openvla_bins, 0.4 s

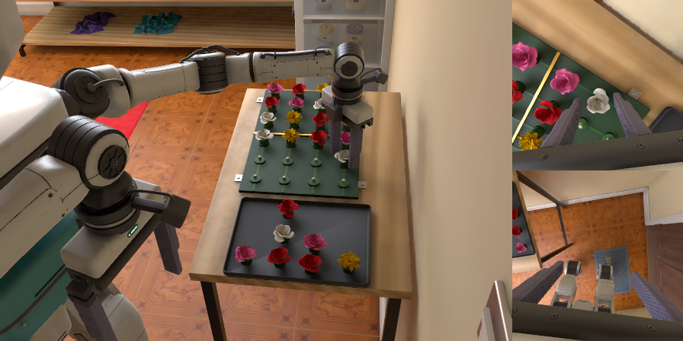R -148 175 713, 7 75 66, -44 62 -65, 128. L 212 -37 1311, 7 75 66, 52 54 -66, 60. Base. Camera 889, -7 -75 -66

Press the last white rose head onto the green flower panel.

128 128 128 128 128 128 255 121 103 95 128 128 128 119 128 128 128
